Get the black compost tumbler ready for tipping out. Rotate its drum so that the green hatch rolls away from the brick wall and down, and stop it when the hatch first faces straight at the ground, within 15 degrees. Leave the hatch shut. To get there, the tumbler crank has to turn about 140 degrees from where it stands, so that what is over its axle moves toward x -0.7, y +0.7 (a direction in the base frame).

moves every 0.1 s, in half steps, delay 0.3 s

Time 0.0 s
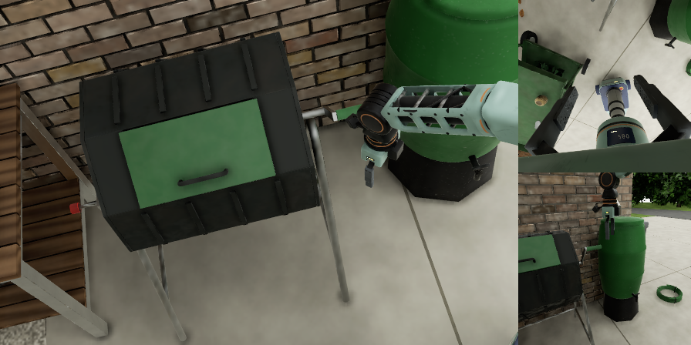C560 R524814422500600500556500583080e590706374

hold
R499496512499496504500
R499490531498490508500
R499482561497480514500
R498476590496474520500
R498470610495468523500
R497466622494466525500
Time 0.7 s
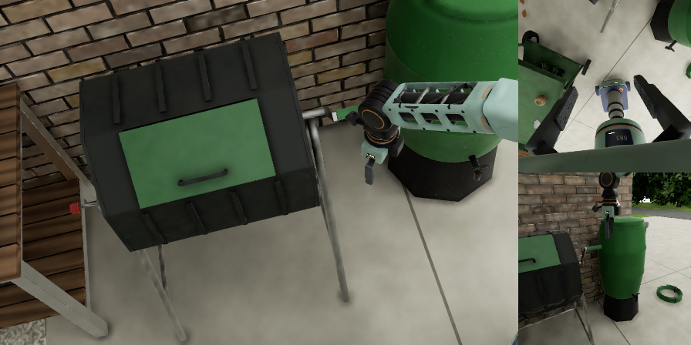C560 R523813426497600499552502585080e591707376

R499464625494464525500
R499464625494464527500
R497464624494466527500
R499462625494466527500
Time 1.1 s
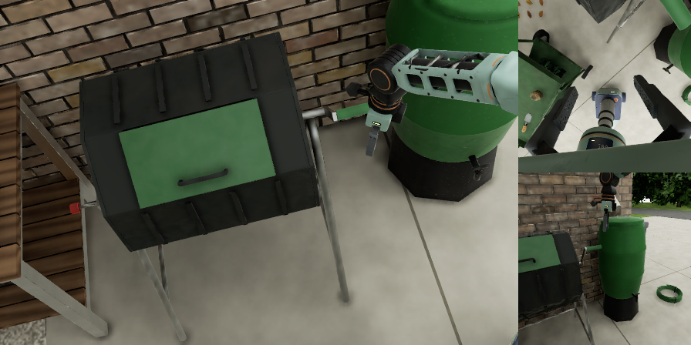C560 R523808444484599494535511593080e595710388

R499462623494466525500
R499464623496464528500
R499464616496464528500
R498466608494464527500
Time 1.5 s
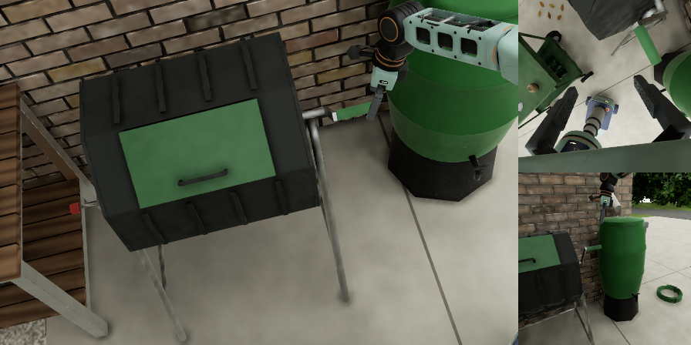C560 R522802464472595486514518597080e598719404

R498470592495468523500
R500478572495472521500
R502486548497480516500
hold
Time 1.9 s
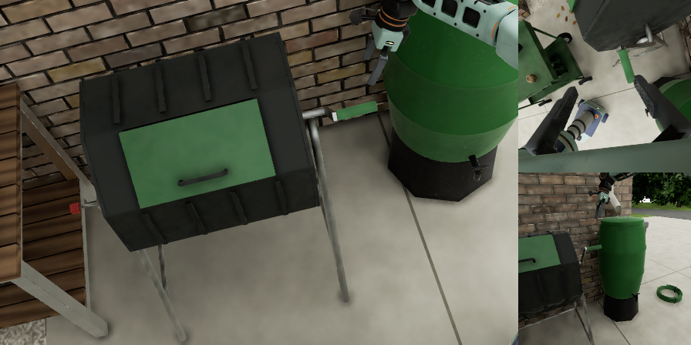C560 R522796483462590477491521597080e599736420

hold
hold
hold
hold
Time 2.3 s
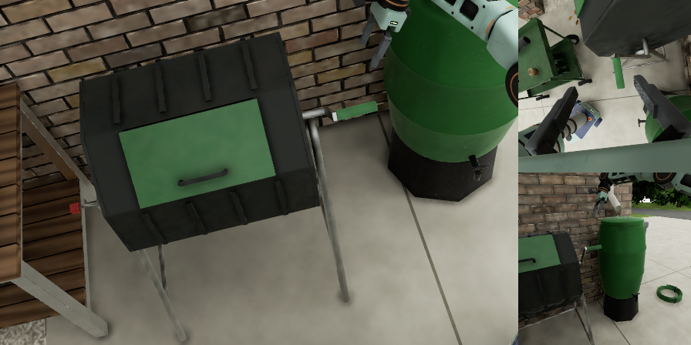C560 R522795489458587472481522596080e598748426

hold
R500506500e498506500
R500516500e498518500
R500532500e500532500
R500548500e502540498
R500556500e502544498
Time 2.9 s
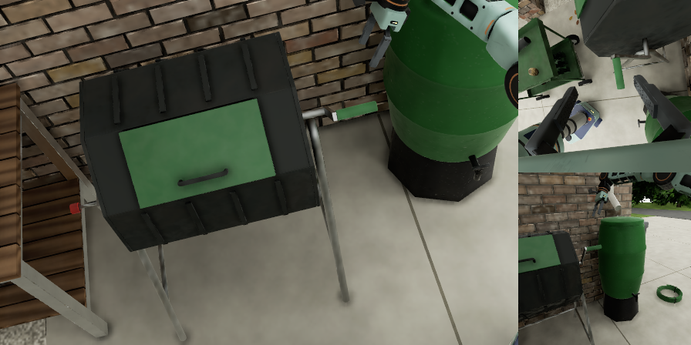C560 R522795489458587472481522596080e597749426

R500554500e502544498
R500548498e502544498
R500548498e502546498
R502546500e500548498
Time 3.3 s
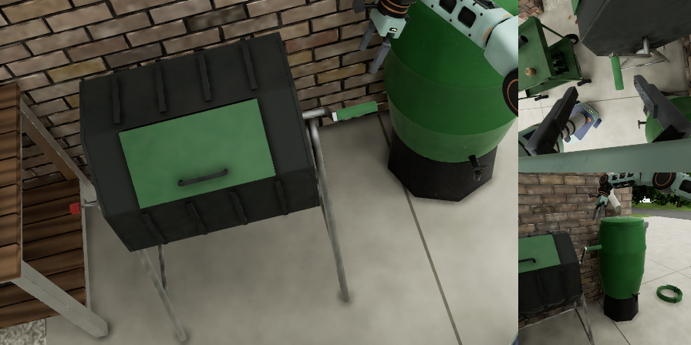C560 R522802489458587472481522596080e597754426

R500548500e500548500
R500542500e500546500
R500542498e500546500
R500546500e500548498
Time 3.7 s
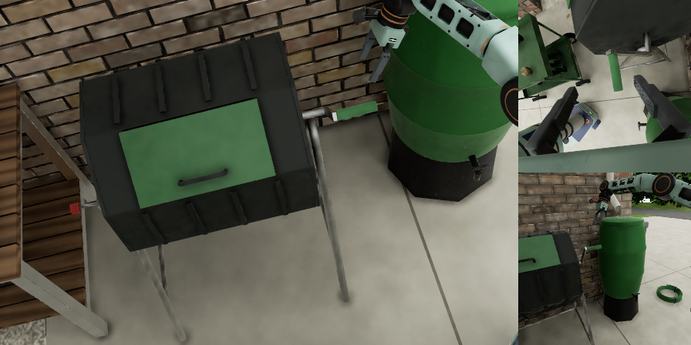C560 R522811489458587472481522596080e598763426

R500548500e500548498
R500546500e500548498
R500546500e500548498
R502546498e500546498
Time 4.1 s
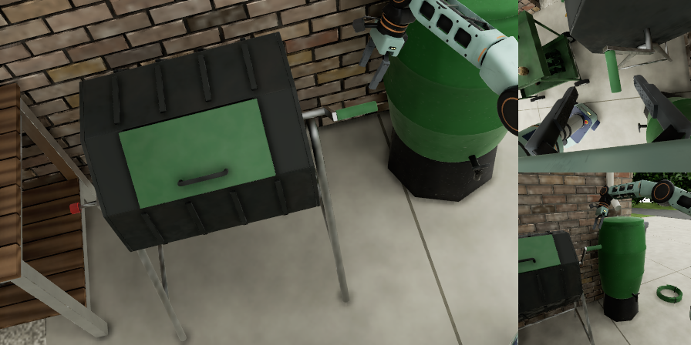C560 R522817489458587472481522596080e598769426

R500546498e500548498
R500548500e502550500
R500544500e500548500
R502544500e500546500
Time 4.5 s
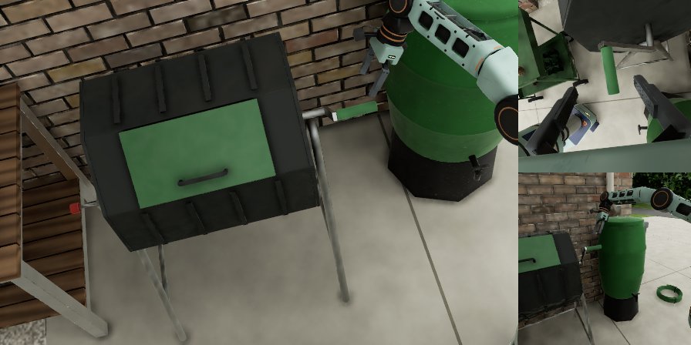C560 R522826489458587472481522596080e598778426

R502540500e500546498
R500532498e498548498
Re498536500
hold
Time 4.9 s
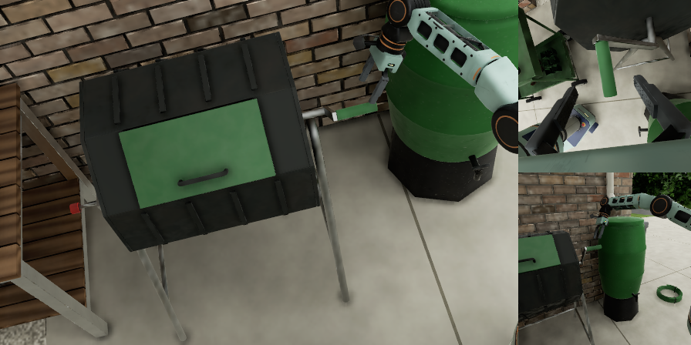C560 R522833489458587472481522596080e597784426

hold
hold
R500502500
hold
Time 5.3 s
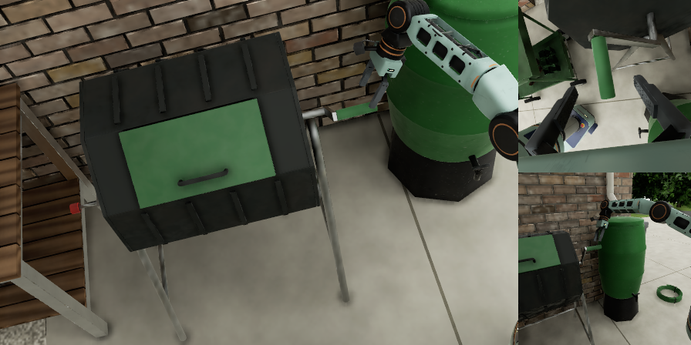C560 R522837489458587472481522596080e597791426

hold
R488528489
R476554480500500500488
R466580470
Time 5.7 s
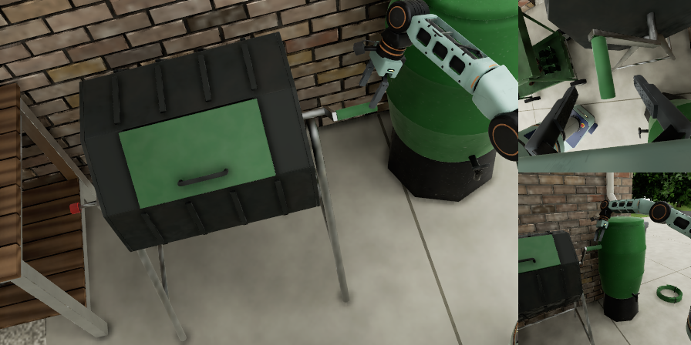C560 R522837489458587472481522596080e597791426

R462586469500500500480
R467574474
R474556480502502500494
R482534488
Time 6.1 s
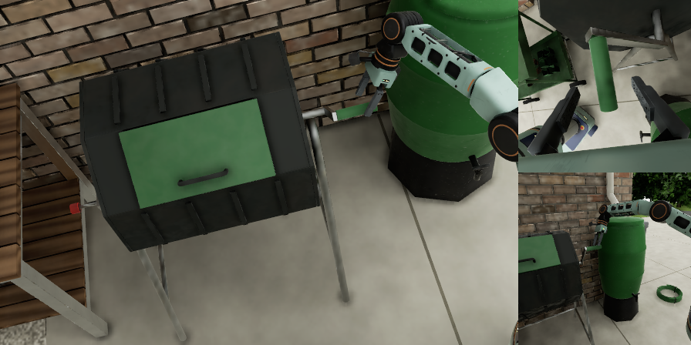C560 R518847485458586472481522596060e596789425

R492518492500500500460
R497508497500500500460
R498504498500500500460
hold
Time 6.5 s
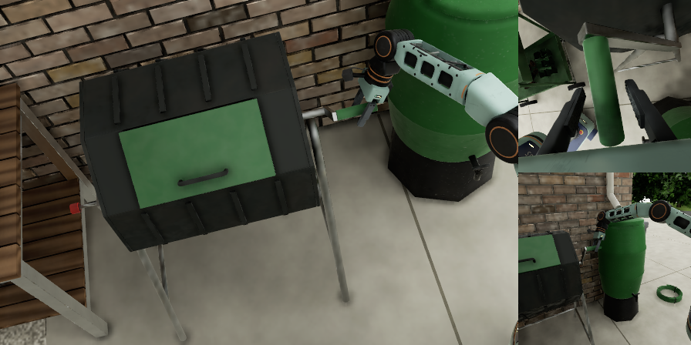C560 R514855483458587473482522596050e595789424

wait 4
R500512490506500501500
R502522482514500503500
R505542470523500505500
R507558461533500507500
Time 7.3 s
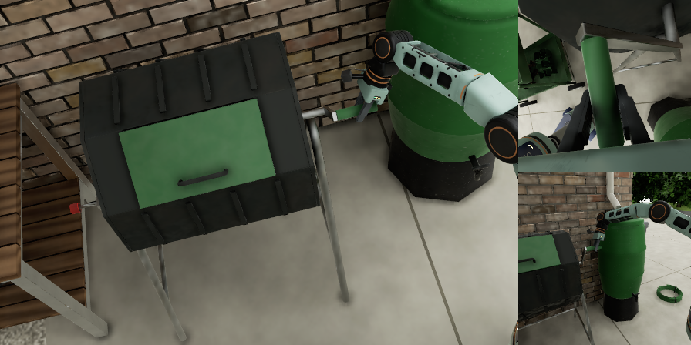C560 R514855483458587472482522596027e595790424

R508576455539500507500
R509592453543500508500
R508604457543500508500
R506610462543500508500
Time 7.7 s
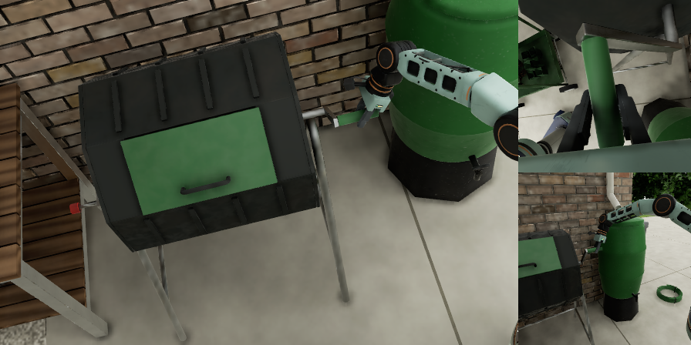C560 R514859480456588482481510598027e598780420

R506612475544500506500
R503612484546500506500
R501614494543500508500
R499616504543500508500
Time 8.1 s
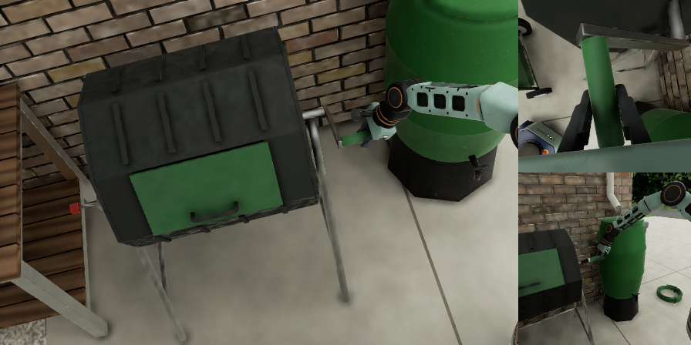C560 R516872474451587506482483597027e602770414

R497614514541500507500
R495612523541500507500
R493608533541500507500
R490604543543500508500e474612552
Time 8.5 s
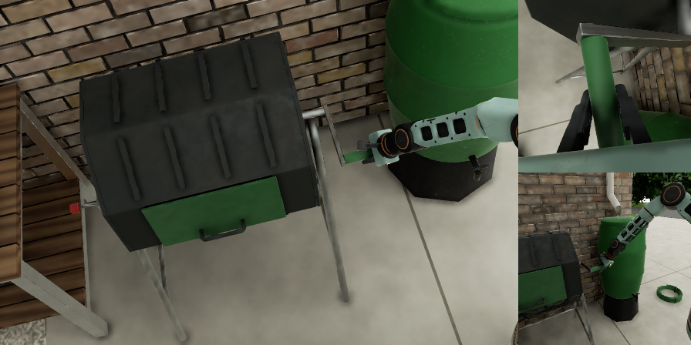C560 R516890472446578533483452586028e601776419

R488600553543500508500e475624550
R486594562543500508500
R484588570545500508500
R483580578545500508500
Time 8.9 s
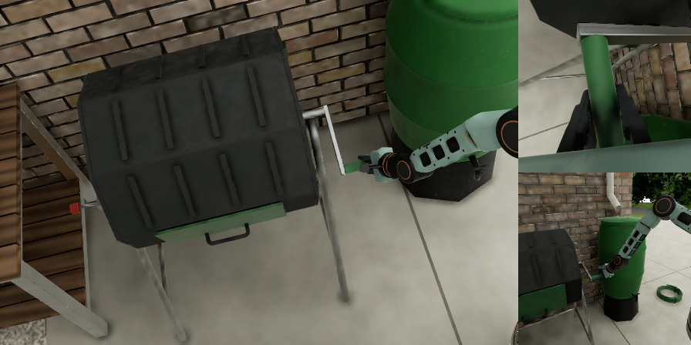C560 R515904477443566549486433573028e599787425

R481570584545500508500
R482562590545500508500
R481552596547500509500
R480544600547500509500
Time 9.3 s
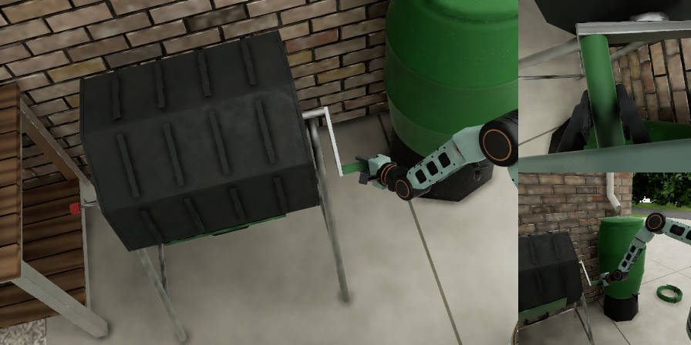C560 R513917487440548564490416553028e594808431

R479532602547500509500
R479524602545502508500
R478514600541502509500
R479508592537502508500
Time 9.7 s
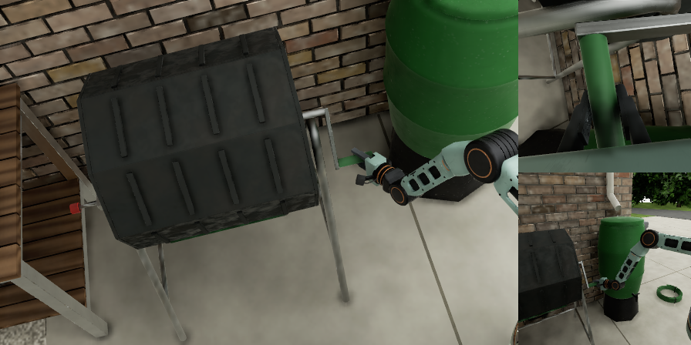C560 R510926501438525574495404528027e590830432

R483502574529500507500
R487498557521500505500
R491500533
hold
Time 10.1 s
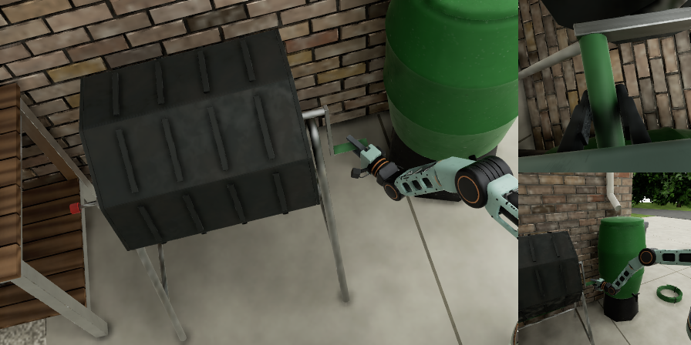C560 R507928517438501578500400501027e587855427

hold
R496504507
hold
R496504507496500499500
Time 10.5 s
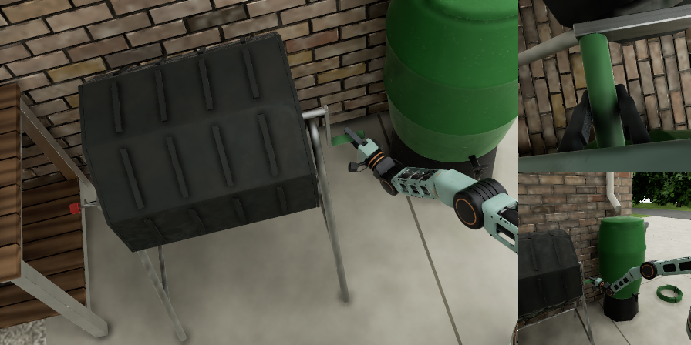C560 R506928524438491578502401490027e588870422

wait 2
R500502502498500500540
R502500498500500500540
R503498497500500500540
R505500495500500500540
R509498488498500500537
R519502478496500499500e509454525
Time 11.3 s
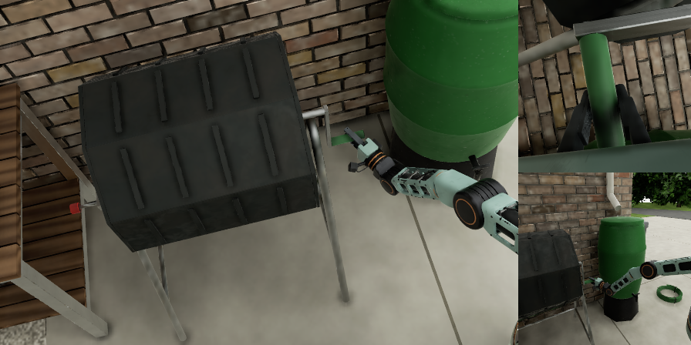C560 R506928524438491578502401490033e588870422

R537504453e516428536
R557506429
R572508407
R580508401
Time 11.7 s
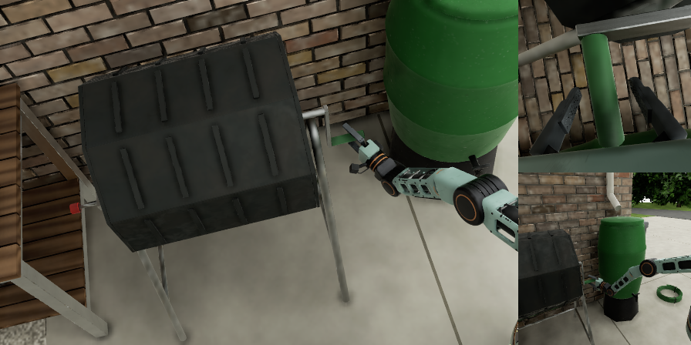C560 R507928522438491578502400490067e588866424

R573506410
R562504426
R540502451
hold
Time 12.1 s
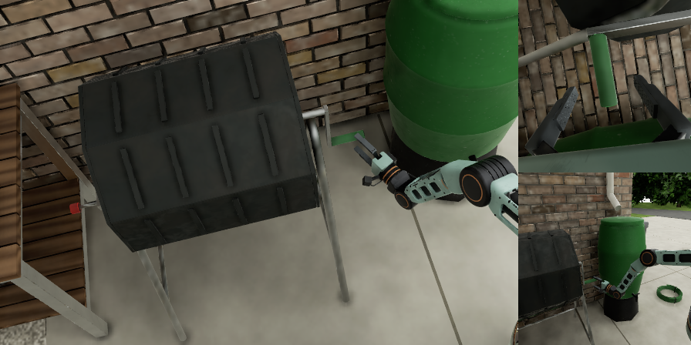C560 R519929507438492578502400492080e592850431

hold
hold
hold
hold
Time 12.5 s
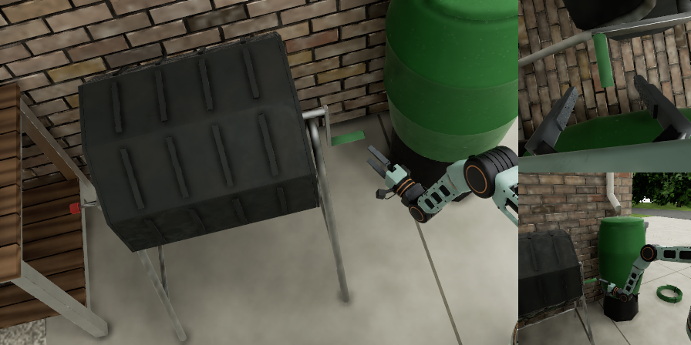C560 R525930499438492578502400491080e593847432

hold
hold
hold
hold
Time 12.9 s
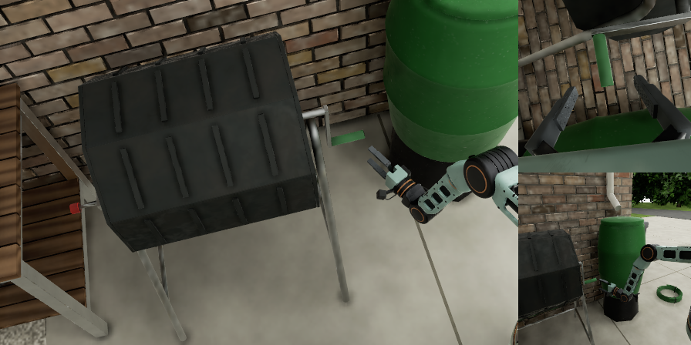C560 R526930499438492578502400491080e593848432

hold
hold
hold
hold
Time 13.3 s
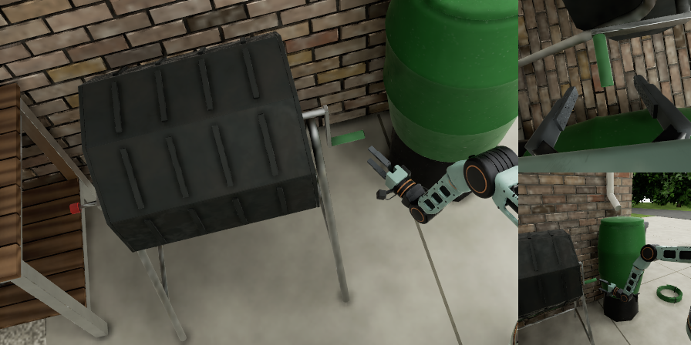C560 R526930499438492578502400491080e593848432

done
